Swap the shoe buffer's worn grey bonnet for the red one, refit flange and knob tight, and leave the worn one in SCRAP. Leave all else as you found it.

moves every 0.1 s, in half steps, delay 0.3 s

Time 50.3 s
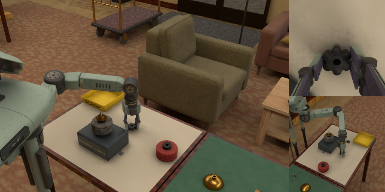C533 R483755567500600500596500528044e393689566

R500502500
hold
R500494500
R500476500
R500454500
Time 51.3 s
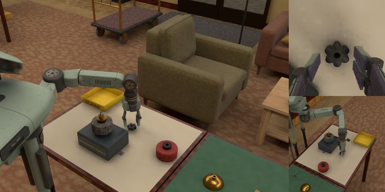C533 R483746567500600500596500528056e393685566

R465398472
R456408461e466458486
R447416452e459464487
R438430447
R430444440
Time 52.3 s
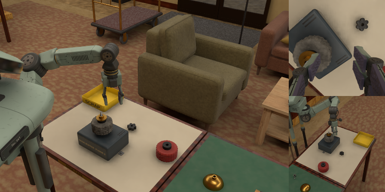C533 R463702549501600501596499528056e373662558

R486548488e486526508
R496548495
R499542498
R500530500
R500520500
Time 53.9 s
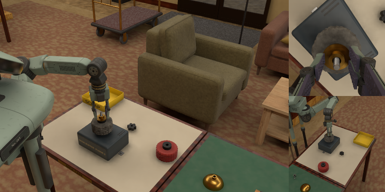C533 R450714538500600500596500528037e363667558

hold
hold
R500494500
R500476500
R500454500
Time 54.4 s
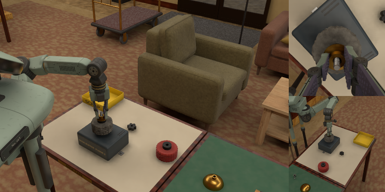C533 R450714538500600500596500528024e363667558

R500438500
R502436506
R508448519e513488497
R515468542
R525494567
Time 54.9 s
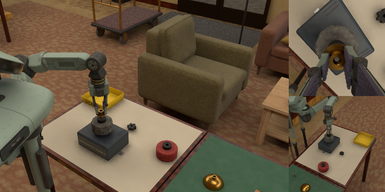C533 R450707538500600500596500528024e363663556

R530516586
R532538592
R533554594
R531568588
R526580579e521548524
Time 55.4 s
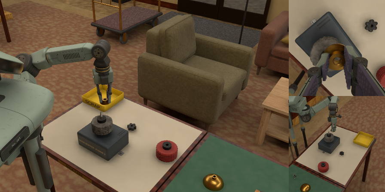C533 R454699551500600500596500528024e368663557

R522590564e516556523
R519598554
R515604542
R511604530
R506596518
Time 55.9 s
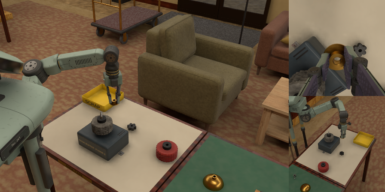C533 R462718573500600499596501528024e374674563

R503586510
R501566504
R500546500
R500522500
R500506500
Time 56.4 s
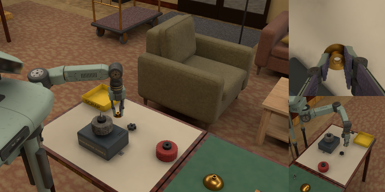C533 R465742580500600500596500528024e375687566

hold
hold
R500512500
R500524500
R500526500
R500518500
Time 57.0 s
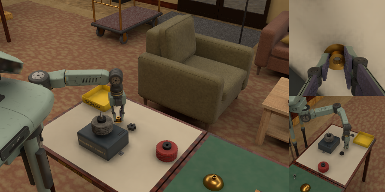C533 R465750580500600500596500528024e375690567

R500510500
hold
hold
R500500500500500500532
hold
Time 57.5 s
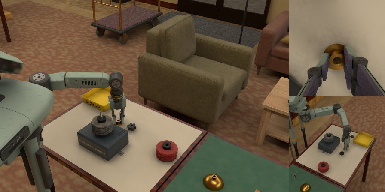C533 R465755580500600500596500528024e375692567

hold
hold
hold
hold
hold
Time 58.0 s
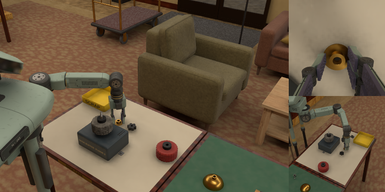C533 R465755580500600500596500528041e375692567

hold
R500498500
R500482500
R499462498
R500438497
R499418496
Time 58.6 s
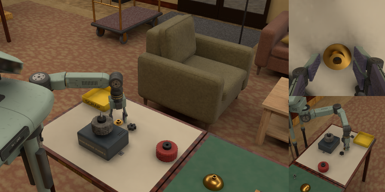C533 R465755580500600500596500528056e375692567

R496404488
R491398479e497456490
R490400467
R486402460
R483408450
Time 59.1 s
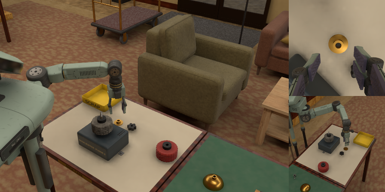C533 R464735578500600501596499528056e375683565

R480416439
R476426430
R474434421
R470446414
R471462411e480476485
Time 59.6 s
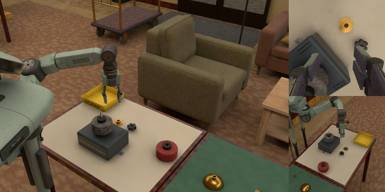C533 R460710566501600501596499528056e372670561

R471482418e481486489
R476500430e484494492
R482522448
R491540469
R496556485
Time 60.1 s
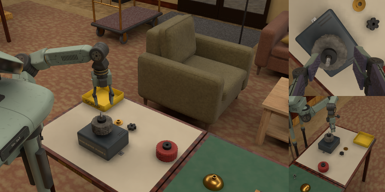C533 R452700544500600501596499528056e366662556

R499564496
R500558500
R500544500
R500530500
R500520500
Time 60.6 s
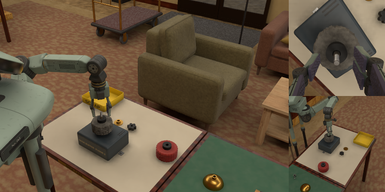C533 R450712538500600500596500528056e363665557

R498510501
hold
R500500500
hold
R502500499500500500460
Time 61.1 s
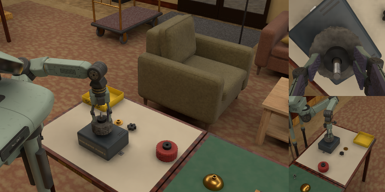C533 R450719538500600500596500528056e362668558

R500500500500500500460e505506503
R500500500500500500460
R500500500500500500460
R500500500500500500460
R500500500500500500490
R500500500500500500490
R500500500500500500490
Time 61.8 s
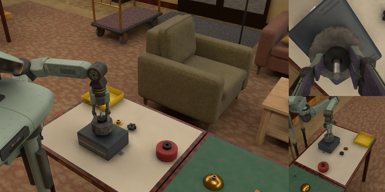C533 R450718538500600500596500528041e363669559

R500496500
R500482500
R500464500
R500440500
R500420500
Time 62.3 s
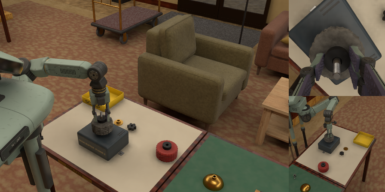C533 R450718538500600500596500528040e363669559

R500406500
R500402500e513464484
R500414500
R501428504
R498450517
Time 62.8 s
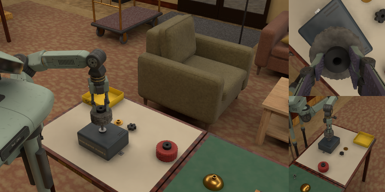C533 R450701538500600500596500528040e363661555

R496470534
R493492559
R490510581
R489524593e491534517
R487532597e492540519
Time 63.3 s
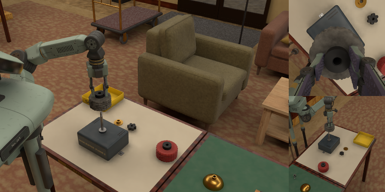C533 R449685540500600500596500528040e366656553

R487540600
R487544600
R488546598
R488546598
R489548595
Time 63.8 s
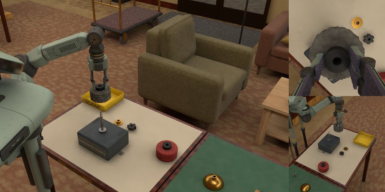C533 R447690563500600500596500528040e363664557

R490550594e504508505
R489552595e509504505
R489548595
R489552595
R489554595
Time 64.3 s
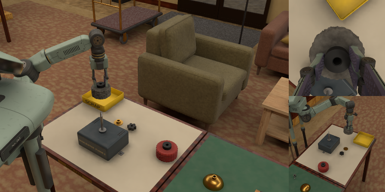C533 R444702589500600499596500528040e364671560

R489552593
R491550589
R492546580
R493540572
R495532555
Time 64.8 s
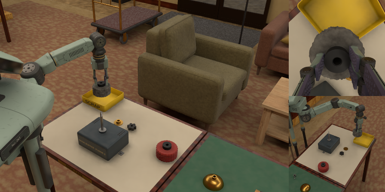C533 R440717616500600499596500528040e370677563

R497524541
R499512521
hold
R501498502
hold
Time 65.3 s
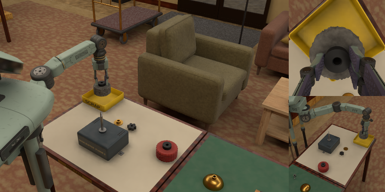C533 R438727632500600500596500528040e380683566

hold
R500514500
R500530500
R500542500
R500544500
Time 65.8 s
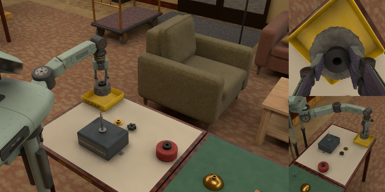C533 R438728634500600500596500528040e381683566

R500540500
R500532500
R499522498
R502514499
R500506500
